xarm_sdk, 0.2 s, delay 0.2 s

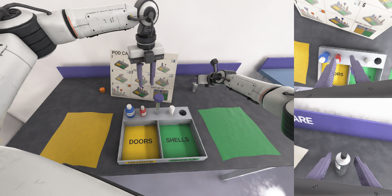R 818 -118 89, 71 27 -64, 35 -94 0, 68. L 520 150 225, 0 0 -100, 58 -82 0, 41. Base. Head 18 46. Camera 147 25 534, 66 21 -72, 31 -95 0
right.set_servo_cartesian([818.1, -118.3, 88.5, -179.8, -49.9, 20.6])
right.set_gripper_position(449)
left.set_servo_cartesian([520.1, 149.6, 224.8, -180.0, -0.2, 35.3])
left.set_gripper_position(275)
base.move(0.0, 0.0, 0.0)
head.move(17.9, 46.0)

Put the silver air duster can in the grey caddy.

right.set_servo_cartesian([818.2, -118.2, 83.7, -179.9, -50.0, 20.6])
right.set_gripper_position(204)
left.set_servo_cartesian([520.1, 149.4, 225.0, -180.0, -0.1, 35.3])
base.move(-0.1, 0.0, 0.0)
